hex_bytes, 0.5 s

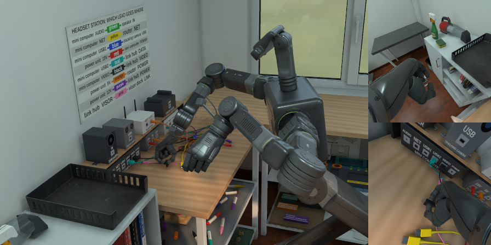R -126 893 1696, 9 97 -21, -94 16 30, 1, tips 18 35 107, 19 57 109, 6 45 64, -10 41 58, -22 41 52. L -14 639 1179, -34 91 23, 57 0 82, 7, tips 17 -31 107, 18 -62 108, 6 -43 74, -10 -40 66, -22 -39 60. Base. Camera 907, -2 38 92, 100 6 0

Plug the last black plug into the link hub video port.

8DF7DB83DC317FE8C0FFB8008008007FF7FD7EF80080D7F48088127E97FB80F7F38007FB803800800800EEC800800800800800800800800800800800800800800800800800800
